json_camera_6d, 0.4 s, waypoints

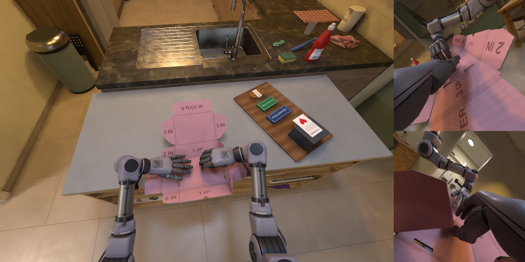R 49 160 711, -51 43 75, -86 -15 -49, 25, tips 15 32 122, 23 72 125, 5 72 125, -13 72 122, -33 73 109. L -111 201 736, 31 44 84, -94 27 21, 17, tips 56 -104 74, 29 -130 109, 5 -141 114, -20 -140 102, -44 -122 86. Base. Head 0 58. Camera 1550, 0 -53 -85
{"right": {"position": [0.049, 0.160, 0.711], "rotation": [0.100, 0.890, -0.445, -0.857, -0.150, -0.493], "gripper": 0.025, "thumb": [0.015, 0.032, 0.122], "index": [0.023, 0.072, 0.125], "middle": [0.005, 0.072, 0.125], "ring": [-0.013, 0.072, 0.122], "little": [-0.033, 0.073, 0.109]}, "left": {"position": [-0.111, 0.201, 0.736], "rotation": [0.131, 0.858, -0.497, -0.941, 0.265, 0.210], "gripper": 0.017, "thumb": [0.056, -0.104, 0.074], "index": [0.029, -0.130, 0.109], "middle": [0.005, -0.141, 0.114], "ring": [-0.020, -0.140, 0.102], "little": [-0.044, -0.122, 0.086]}, "base": [0.000, 0.000, 0.000], "head": [0.000, 1.013]}

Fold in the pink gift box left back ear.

{"right": {"position": [0.047, 0.165, 0.714], "rotation": [0.098, 0.888, -0.450, -0.856, -0.156, -0.494], "gripper": 0.046, "thumb": [0.015, 0.010, 0.125], "index": [0.023, 0.071, 0.125], "middle": [0.005, 0.072, 0.125], "ring": [-0.013, 0.072, 0.122], "little": [-0.033, 0.073, 0.109]}, "left": {"position": [-0.173, 0.213, 0.706], "rotation": [0.280, 0.769, -0.574, -0.905, 0.411, 0.110], "gripper": 0.029, "thumb": [0.056, -0.104, 0.074], "index": [0.030, -0.143, 0.098], "middle": [0.005, -0.153, 0.102], "ring": [-0.020, -0.144, 0.097], "little": [-0.044, -0.122, 0.085]}, "base": [0.000, 0.000, 0.000], "head": [0.001, 1.013]}
